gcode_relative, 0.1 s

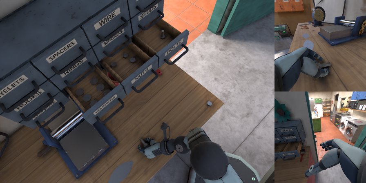R 478 -319 532, 29 70 -65, 88 -47 -11, 81, tips 13 -10 103, 18 89 104, 3 90 105, -11 90 102. L 534 268 13, 69 1 -73, 2 -100 0, 20, tips 12 -17 104, 13 -62 105, 6 -37 62, -8 -34 55. Camera 390 329 891, 37 -22 -90, -67 -74 -9

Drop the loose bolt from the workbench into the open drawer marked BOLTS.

T1 G91 G1 X-0.3 Y-0.1 Z0.1
T2 G91 G1 X0.0 Y0.0 Z0.0 A0.0 B0.0 C0.0 S19.5
